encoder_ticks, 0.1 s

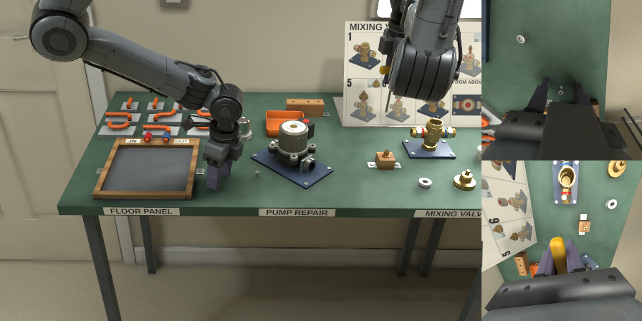R joints -17 -8 15 117 -21 -99 -95, 321 -281 198, 0 0 -100, -99 -17 0, 21. L joints 2 35 -74 96 -18 -67 -23, 156 149 19, 5 11 -99, -90 44 0, 49. Torso joints 691. Base. Camera -767 89 701, 83 1 -56, 1 -100 0
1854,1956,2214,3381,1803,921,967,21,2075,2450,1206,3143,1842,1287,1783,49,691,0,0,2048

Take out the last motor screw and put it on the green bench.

1855,1955,2214,3381,1803,921,967,15,2076,2449,1206,3142,1843,1287,1783,89,691,0,0,2048
